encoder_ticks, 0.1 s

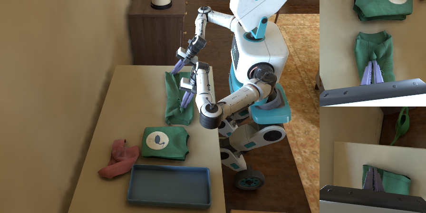R joints 84 46 -94 132 47 -85 -2, 464 -152 773, 57 0 -82, -82 -1 -57, 3. L joints 90 44 -90 132 72 -90 -1, 394 143 783, 30 1 -95, 95 1 30, 6. Torso joints 206. Base. Camera 394 1130 1790, 9 -69 -72, -100 -9 -5
3005,2571,982,3548,2584,1079,2029,3,3071,2545,1021,3551,2869,1028,2037,6,206,0,0,2048

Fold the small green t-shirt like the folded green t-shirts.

3004,2571,981,3548,2581,1080,2030,4,3068,2545,1018,3554,2863,1029,2041,7,207,0,0,2048
